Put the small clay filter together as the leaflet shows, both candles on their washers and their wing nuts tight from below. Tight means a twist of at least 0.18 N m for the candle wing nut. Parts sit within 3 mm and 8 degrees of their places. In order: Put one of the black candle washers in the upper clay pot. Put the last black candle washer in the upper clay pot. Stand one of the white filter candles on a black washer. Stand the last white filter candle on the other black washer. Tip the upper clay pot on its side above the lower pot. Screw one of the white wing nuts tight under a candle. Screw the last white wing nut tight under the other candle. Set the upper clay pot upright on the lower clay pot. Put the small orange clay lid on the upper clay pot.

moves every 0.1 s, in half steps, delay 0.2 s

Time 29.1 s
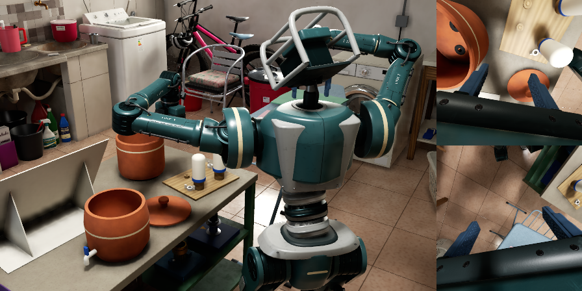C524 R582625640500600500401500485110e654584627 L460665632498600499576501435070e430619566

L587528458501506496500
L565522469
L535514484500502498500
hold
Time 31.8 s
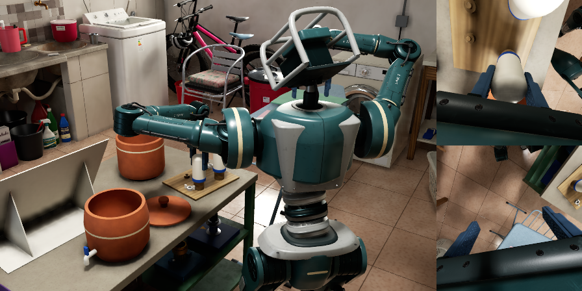C524 R582625641500600500401500485110e654584627 L481687624501600500573500431049e431622571

L474414514500496500500e501480487
L452406523500494500500e500484484
L435406529500492500500
L427412532500492500500
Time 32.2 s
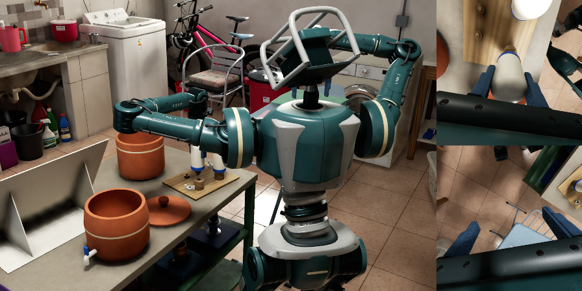C524 R582625641500600500401500485110e654584627 L478671626501600500574500433049e431617568

L420420536500494502500
L414430539500494502500
L407446543498492502500
L400458547500492500500
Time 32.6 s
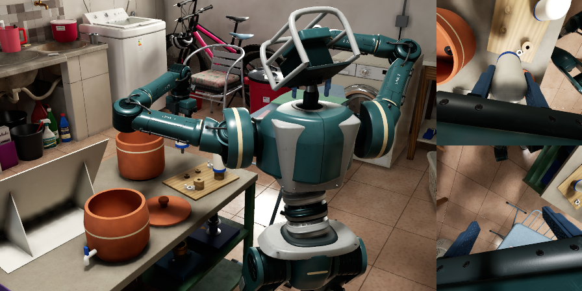C524 R582625641500600500401500485110e654584627 L462653633501600500577499436049e431615567

L396474547500494502500e509478523
L392486548500494502500
L390494551500492502500
L394504548500492502500
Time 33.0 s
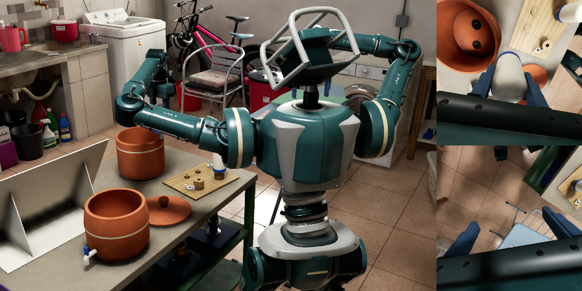C524 R582625640500600501401500485110e654584627 L440645642501600500580499441049e433610573

L414508539501494504500
L437510528501496504500
L467506516
L489504506
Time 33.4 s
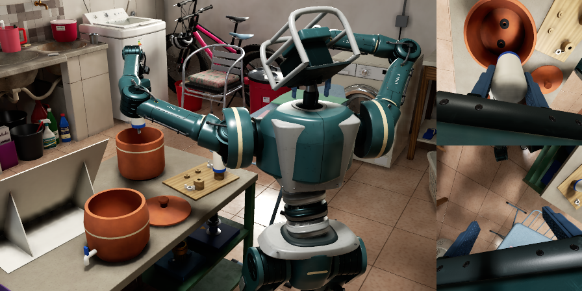C524 R582625641500600500401500485110e654584627 L420645651501600500583499445049e436609582

hold
L500500500
L500504500
L499522504
